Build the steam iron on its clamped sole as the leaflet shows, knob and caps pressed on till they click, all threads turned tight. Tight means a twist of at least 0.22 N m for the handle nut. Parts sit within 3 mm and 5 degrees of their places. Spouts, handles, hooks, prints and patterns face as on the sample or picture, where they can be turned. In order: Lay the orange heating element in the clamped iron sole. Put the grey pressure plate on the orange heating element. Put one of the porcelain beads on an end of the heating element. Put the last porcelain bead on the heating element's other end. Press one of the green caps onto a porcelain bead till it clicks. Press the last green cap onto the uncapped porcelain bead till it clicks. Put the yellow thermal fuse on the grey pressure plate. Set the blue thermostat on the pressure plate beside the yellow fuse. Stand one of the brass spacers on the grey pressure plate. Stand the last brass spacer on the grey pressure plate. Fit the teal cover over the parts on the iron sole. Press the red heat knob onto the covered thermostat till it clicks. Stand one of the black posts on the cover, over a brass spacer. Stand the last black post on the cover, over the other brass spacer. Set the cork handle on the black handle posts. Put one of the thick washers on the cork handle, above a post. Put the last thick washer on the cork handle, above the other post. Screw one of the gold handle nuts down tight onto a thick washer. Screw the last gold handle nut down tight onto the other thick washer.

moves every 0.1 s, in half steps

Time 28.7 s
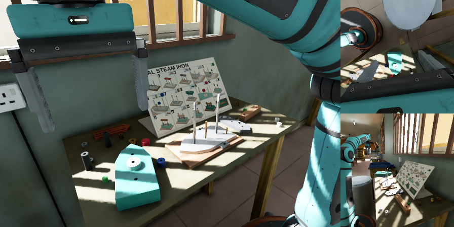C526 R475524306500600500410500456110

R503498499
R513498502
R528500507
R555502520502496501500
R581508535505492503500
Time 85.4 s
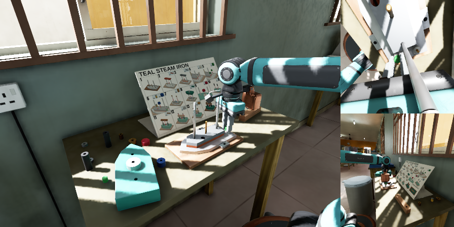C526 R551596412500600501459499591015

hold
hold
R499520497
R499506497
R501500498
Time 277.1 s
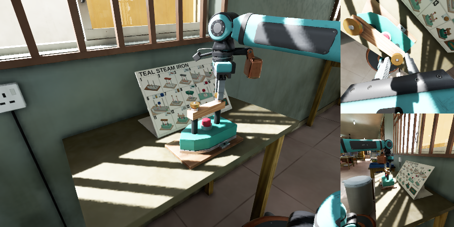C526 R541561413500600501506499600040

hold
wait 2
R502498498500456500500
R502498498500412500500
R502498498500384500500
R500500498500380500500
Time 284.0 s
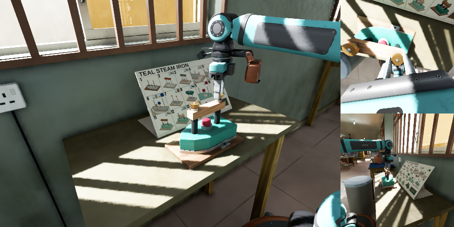C526 R541562413500600500549500587031

hold
R501500497
hold
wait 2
R502498499500456500500
R502498499500412500500
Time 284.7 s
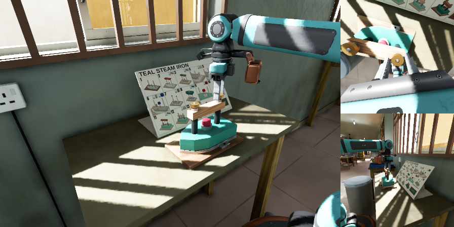C526 R541562413500600500548500588040

R501498497500384500500
R501498498502380499500
R502498498502380500500
R502498498502380500500
R501498498500380500500
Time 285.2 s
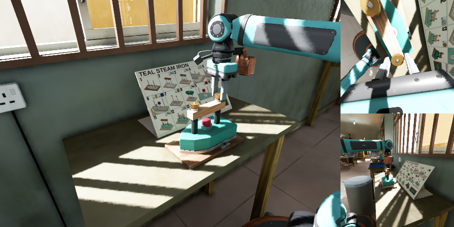C526 R541562413500600500450500587040

R501498498500380500500
R501498498500380500500
R500498497500380500500
R501496497500380500500
R501498498501380502500
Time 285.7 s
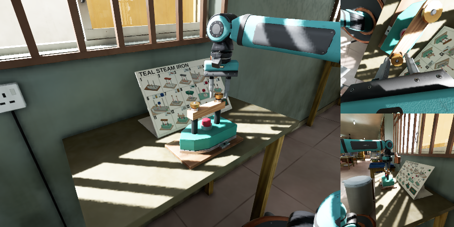C526 R540562413501600499400501507040

R502498498500380502500
R502498498500380500500
R503498499500380500500
R501498498500380500500
R501498498500380500500
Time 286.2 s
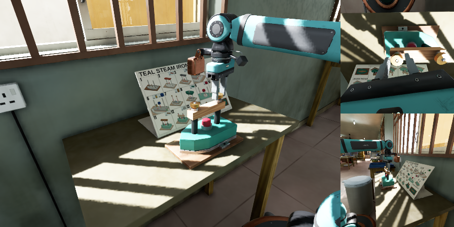C526 R541562413501600500439500421040

R502498499500380500500
R502498499500380500500
R501498498500380500500
R502498498500380500500
R502498498498380500500
